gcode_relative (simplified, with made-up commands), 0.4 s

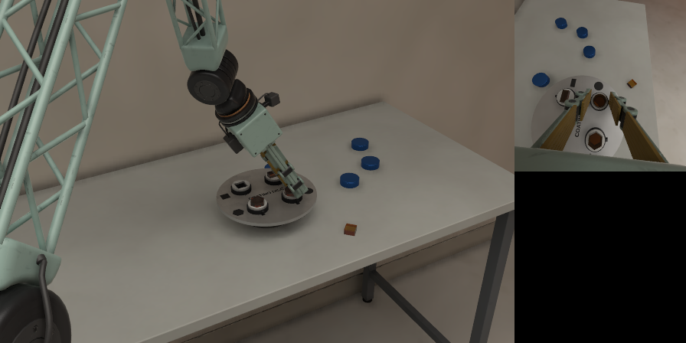R 813 -218 104, 28 -41 -87, -83 -56 0, 47. Base. Camera -280 -337 787, 85 15 -51, 15 -99 -4

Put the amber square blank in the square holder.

G91 G1 X-2.0 Y-8.3 Z17.2 A-0.4 B-1.0 C-2.5 S47.1
